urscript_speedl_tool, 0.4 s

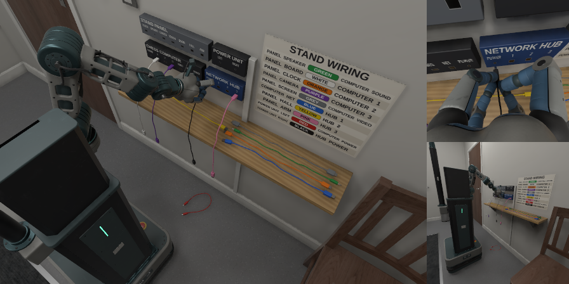R -46 768 849, 50 61 62, 23 59 -77, 7, tips 0 -13 158, 21 0 124, 0 13 160, -16 0 159. Base. Camera 1693, 0 80 61, 100 0 0

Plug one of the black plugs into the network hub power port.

speedl(in_tool([0.000, 0.000, 0.000, 0.00, 0.00, 0.00]), a=5)
rq_move(255)
set_thumb([0.000, 0.000, 0.000])
set_index([0.000, 0.000, 0.000])
set_middle([0.000, 0.000, 0.000])
set_ring([0.000, 0.000, 0.000])
set_base([0.000, 0.000, 0.000])
